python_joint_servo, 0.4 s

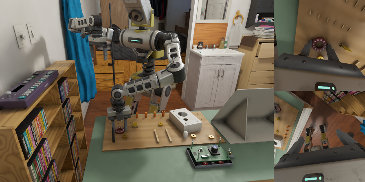R joints 110 41 -85 123 -67 96 -96, 320 -118 327, 0 0 -100, 0 -100 0, 110. L joints 67 37 -90 83 -107 74 -80, 480 196 22, 0 0 -100, -79 62 0, 49. Torso joints 419. Base. Camera 1013 748 569, -71 -58 -40, -63 78 0
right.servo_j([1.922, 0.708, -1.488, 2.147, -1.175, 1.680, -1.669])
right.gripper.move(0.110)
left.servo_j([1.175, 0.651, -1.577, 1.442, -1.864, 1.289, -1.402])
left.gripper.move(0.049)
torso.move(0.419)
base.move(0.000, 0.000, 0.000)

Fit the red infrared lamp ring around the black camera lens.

right.servo_j([1.922, 0.708, -1.488, 2.147, -1.175, 1.680, -1.668])
left.servo_j([1.202, 0.679, -1.565, 1.485, -1.847, 1.323, -1.395])
left.gripper.move(0.041)
